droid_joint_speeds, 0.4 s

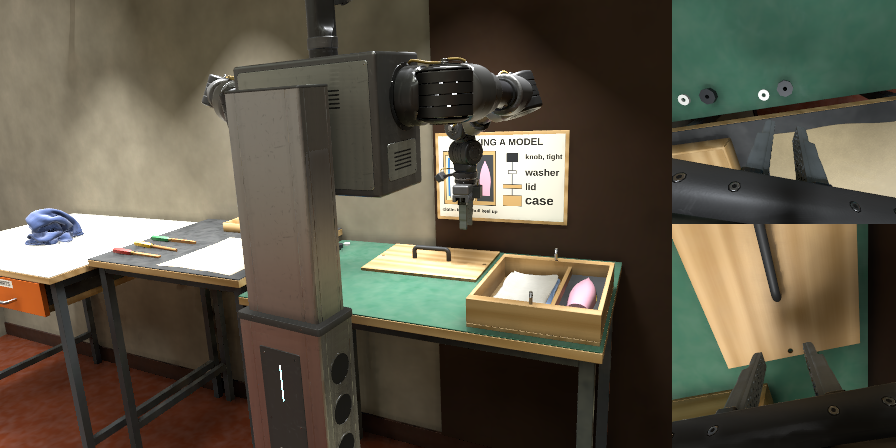R joints 88 7 -110 72 -70 5 61, 575 -94 131, 0 1 -100, 99 10 0, 44. L joints 104 57 -123 121 -67 -5 43, 414 386 174, 0 0 -100, -96 29 0, 22. Torso joints 829. Base. Camera -929 -704 535, 79 57 -23, 57 -82 -7

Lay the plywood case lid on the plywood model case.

[-0.12, -0.35, -0.02, -0.32, 0.01, -0.03, 0.06, 0.60, 0.00, 0.00, 0.00, 0.00, 0.00, 0.00, 0.00, 0.80, 0.000, 0.000, 0.000, 0.000]
